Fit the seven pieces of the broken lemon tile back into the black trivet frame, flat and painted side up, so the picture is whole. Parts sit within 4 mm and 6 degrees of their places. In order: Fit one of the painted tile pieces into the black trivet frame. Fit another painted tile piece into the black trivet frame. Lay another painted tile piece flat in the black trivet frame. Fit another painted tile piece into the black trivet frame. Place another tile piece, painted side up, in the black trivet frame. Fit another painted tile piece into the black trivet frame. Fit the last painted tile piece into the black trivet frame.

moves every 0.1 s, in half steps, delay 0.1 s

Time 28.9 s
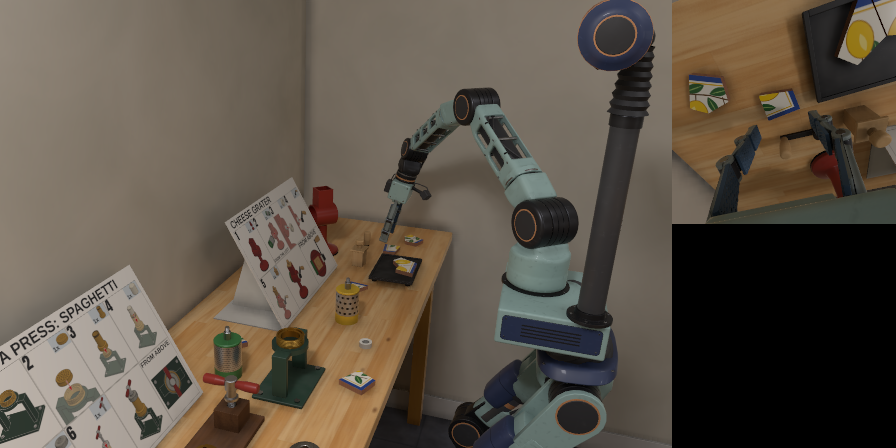C520 R547678722477597508469501405078e589565646

R498546497501500502500
R498548497
R502534499
R500518500
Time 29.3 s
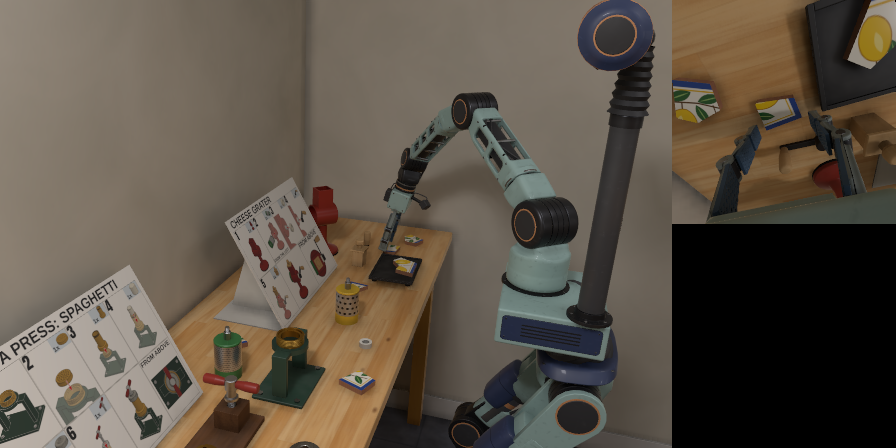C520 R546686722477597508469501405078e589568648

R500506500500500500460
R500502500500500500460
R500502500500500500460
R500502500500500500460
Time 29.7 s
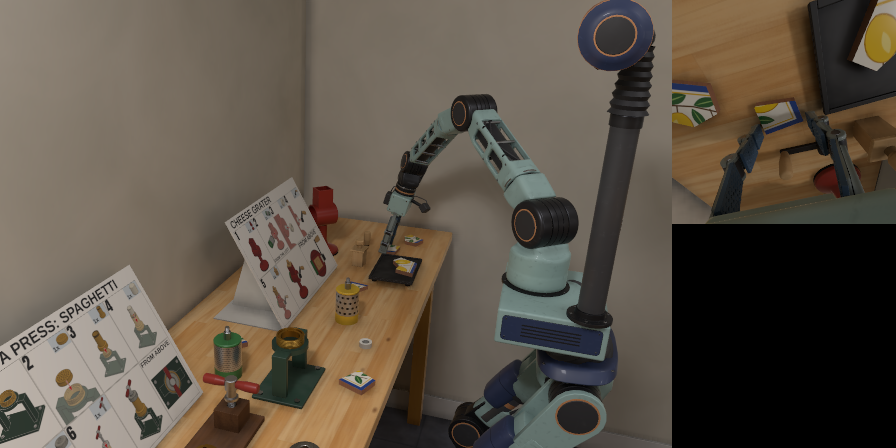C520 R546688722477597508469501405064e589569649

R500500500500500500460
R500500500500500500490
R500500500500500500490
R500500500500500500490
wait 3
R500480493502498499500
R502460480503492498500
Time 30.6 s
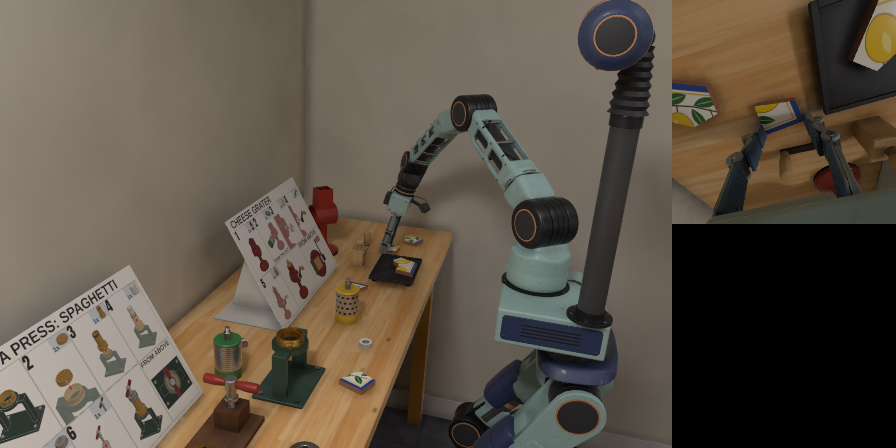C520 R547687721477597508469501405060e589568648

R503454452509476495500
R505464428516462491500
R505476421523454487500
R507482424525450483500
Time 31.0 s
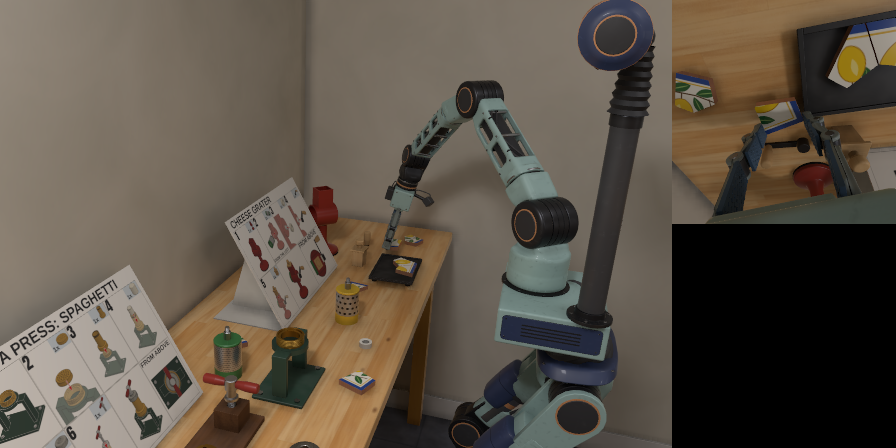C520 R547679712478597512485509402060e590558640

R506488430523448484500
R505492433519448485500e512462456
R506494430511444487500e518470467
R504494431502444487500e521478476
